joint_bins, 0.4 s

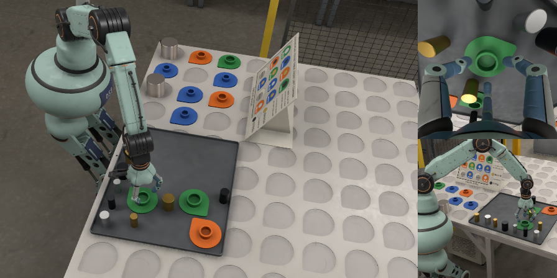R joints 52 50 87 10 39 -143, 325 -450 58, 0 0 -100, 10 100 0, 63, tips 0 -40 146, 34 20 146, -34 20 146. Torso joints 278. Base. Camera 596 -1283 1292, -5 67 -74, 98 16 7

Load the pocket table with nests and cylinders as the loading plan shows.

128 129 127 128 128 128 114 128 128 128 128 128 128 128 128 128 128 128 128 128
